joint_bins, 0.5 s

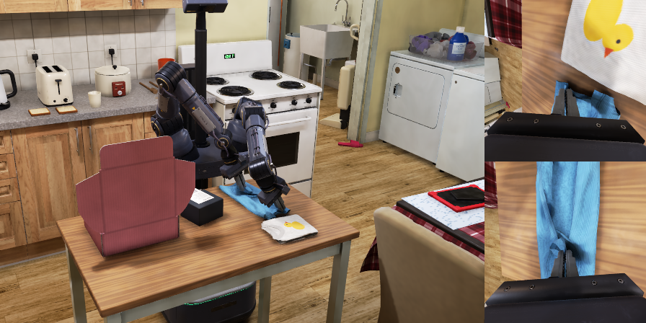R joints -6 40 15 119 -45 18 49, 409 -18 40, 15 33 -93, 18 -93 -31, 3. L joints -29 87 -21 29 -23 93 38, 605 39 29, -9 52 -85, 14 -83 -53, 3. Torso joints 537. Base. Camera 2046 -980 943, -80 47 -38, 49 87 3

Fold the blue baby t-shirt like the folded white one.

126 132 124 127 126 124 130 2 128 126 128 133 128 125 128 0 128 128 128 128
